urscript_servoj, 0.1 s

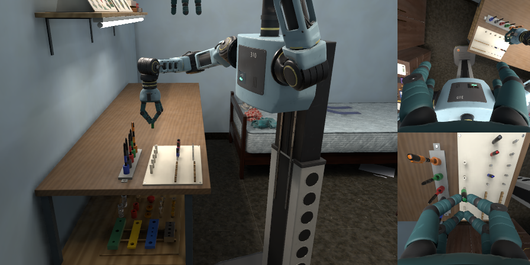R joints 38 69 -42 118 -105 96 58, 405 -308 192, 0 0 -100, -96 29 0, 6, tips 19 -10 131, 19 12 131, -19 6 132, -19 -6 132. L joints 162 5 -120 67 -19 107 -37, 348 17 620, 0 0 -100, 0 -100 0, 112, tips 19 66 131, 19 -66 131, -19 -66 131, -19 66 131. Torso joints 787. Base. Camera 635 983 614, -30 -89 -35, -95 32 0
servoj([0.6609, 1.2061, -0.7267, 2.0669, -1.8354, 1.6782, 1.0109]) # right
rq_move(241) # right
set_thumb([0.019, -0.010, 0.131]) # right
set_index([0.019, 0.012, 0.131]) # right
set_middle([-0.019, 0.006, 0.132]) # right
set_ring([-0.019, -0.006, 0.132]) # right
servoj([2.8296, 0.0959, -2.0886, 1.1730, -0.3338, 1.8753, -0.6485]) # left
rq_move(0) # left
set_thumb([0.019, 0.066, 0.131]) # left
set_index([0.019, -0.066, 0.131]) # left
set_middle([-0.019, -0.066, 0.131]) # left
set_ring([-0.019, 0.066, 0.131]) # left
set_torso([0.787])
set_base([0.000, 0.000, 0.0000])

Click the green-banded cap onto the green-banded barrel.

servoj([0.7966, 1.0651, -0.7069, 1.8053, -1.8821, 1.7892, 1.2528]) # right
rq_move(255) # right
set_thumb([0.019, -0.004, 0.129]) # right
set_index([0.019, 0.004, 0.128]) # right
set_middle([-0.019, -0.004, 0.127]) # right
set_ring([-0.019, 0.004, 0.127]) # right
servoj([2.8288, 0.0955, -2.0887, 1.1719, -0.3335, 1.8760, -0.6487]) # left
